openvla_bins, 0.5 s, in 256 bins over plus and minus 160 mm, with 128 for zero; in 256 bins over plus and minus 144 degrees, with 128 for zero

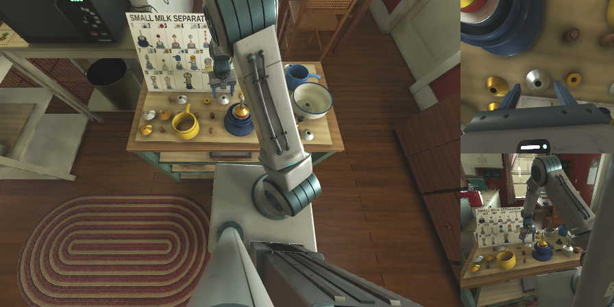R -32 -281 779, 1 36 93, -98 16 -6, 69. Base. Head 3 69. Camera 678, 0 -36 -93

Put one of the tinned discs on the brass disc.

127 136 145 128 128 128 161 128 128 128 128 128
